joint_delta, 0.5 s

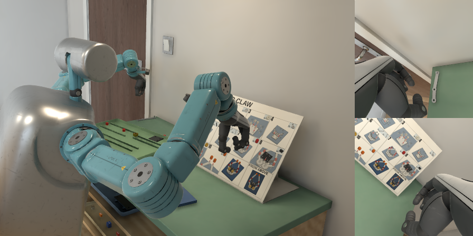R joints 139 83 -81 114 94 -90 23, 490 -392 208, 0 0 -100, 99 15 0, 8, tips 18 30 107, 18 63 108, 6 43 74. L joints 126 71 -86 94 62 -96 65, 587 505 143, -1 0 -100, -66 -75 0, 11, tips 18 -28 106, 18 -65 108, 7 -44 74. Torso joints 110. Base. Camera -65 -1091 574, 46 84 -30, 88 -46 5

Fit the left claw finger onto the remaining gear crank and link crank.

Rt500499500i500500500m500500500 L439424479370436476664500t500500500i500500500m500500500
